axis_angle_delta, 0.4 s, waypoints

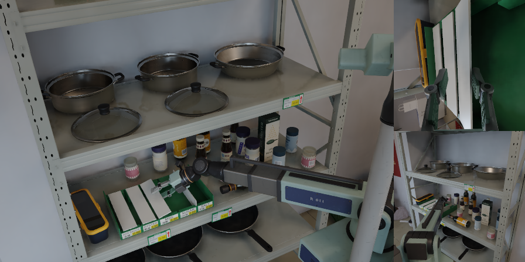R 653 532 61, 35 77 -54, -1 -57 -82, 39. Base. Camera -533 889 1075, 78 -36 -51, -44 -89 -5

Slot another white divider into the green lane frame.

position: 0.0 -0.1 0.0; rotation: 0.46 -0.82 0.33 0.1; gripper: 0.0
